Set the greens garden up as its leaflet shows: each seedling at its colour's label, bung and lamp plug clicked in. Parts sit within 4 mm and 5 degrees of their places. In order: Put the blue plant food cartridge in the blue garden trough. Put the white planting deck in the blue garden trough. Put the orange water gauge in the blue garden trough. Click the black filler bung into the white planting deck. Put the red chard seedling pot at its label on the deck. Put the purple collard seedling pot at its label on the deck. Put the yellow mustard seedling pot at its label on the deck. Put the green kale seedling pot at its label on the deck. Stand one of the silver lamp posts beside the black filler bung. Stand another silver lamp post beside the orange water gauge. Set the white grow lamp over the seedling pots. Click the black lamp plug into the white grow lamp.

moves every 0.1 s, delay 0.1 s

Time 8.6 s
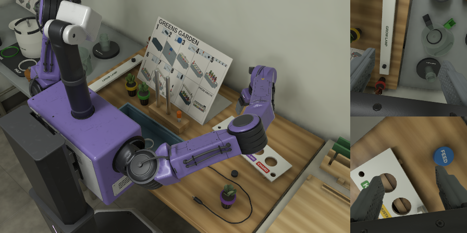C547 R573759503492597525595500531076e549688413 L398695573500600500427500568094e413642490

R535518520500500500495
R529515517
R522511513
R513507507
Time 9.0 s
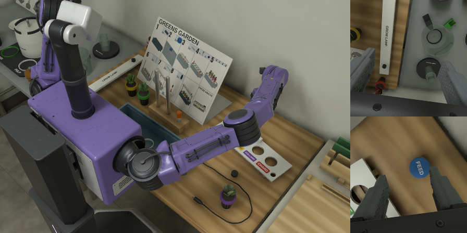C547 R584765510491597524595501531060e547696426 L399695573500600500427500568094e413642490

hold
hold
hold
R500510502500500499500
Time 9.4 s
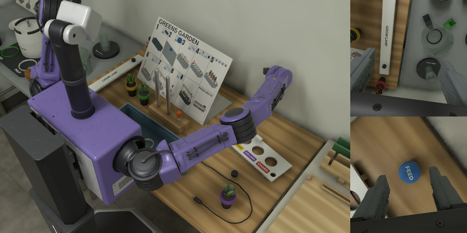C547 R587767512491597524595501531060e546699430 L399695573500600500427500568094e413642490

R500520504501500499496
R499528505
R499527504500500500488
R499523503500500500500
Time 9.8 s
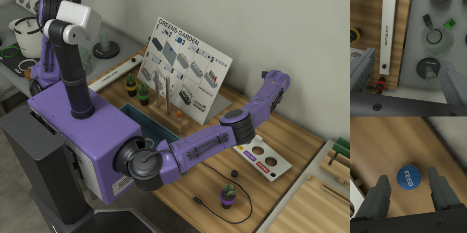C547 R587773513492596525595500531048e546702431 L399695573500600500427500568094e413642490

R499516502
R499510501
hold
hold
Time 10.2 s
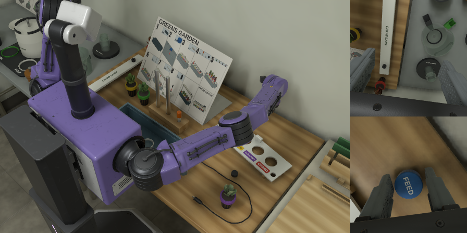C547 R587779514492597525595500531048e546706432 L398695573500600500427500568094e413642490

hold
R500500500500500500460
R500500500500500500460
R500500500500500500460
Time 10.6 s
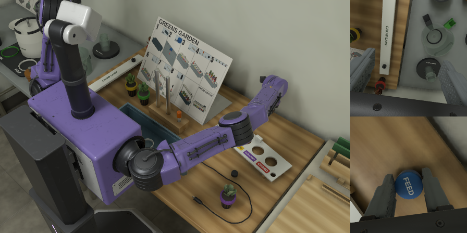C547 R587779514492597525595500531038e546706432 L398695573500600500427500568094e413642490

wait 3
R500488499
R497476499500499500500
R488464495500497500500
R475460490500494500500
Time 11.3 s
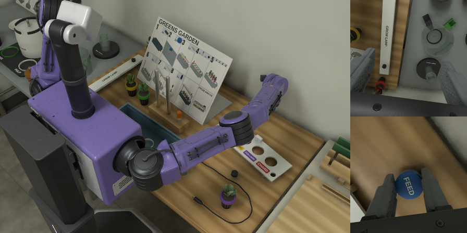C547 R587776514492597525595500531038e546704431 L399695573500600500427500568094e413642490

R461465483500490500500
R449474477500486500500
R441482474499484501500
R438484473499483501500
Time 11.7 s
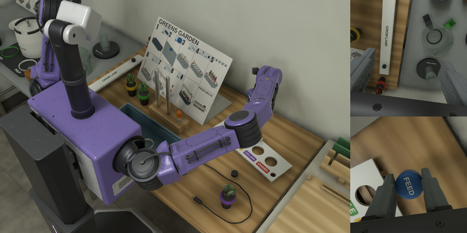C547 R576764509491597524591499541038e549693420 L398695573500600500427500568094e413642490

R437485474499483501500e499478467
R436485474500483501500e498482470
R436486475500483501500
R436487475499483501500
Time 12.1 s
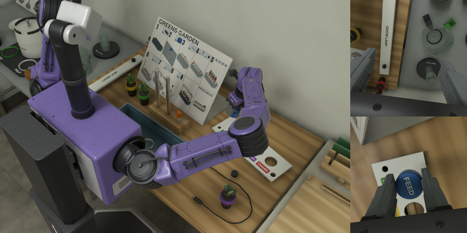C547 R554758500486597522582499558038e549686407 L399695573500600500427500568094e413642490

R436487477499482501500
R435488478499482501500
R435488480500483500500
R434489480500483500500
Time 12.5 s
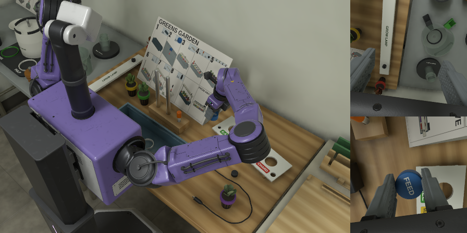C547 R532754492481597518568499573038e548682400 L399695573500600500427500568094e413642490

R434489481500483501500
R434490482499483501500
R434491484499483501500
R433492485499482501500
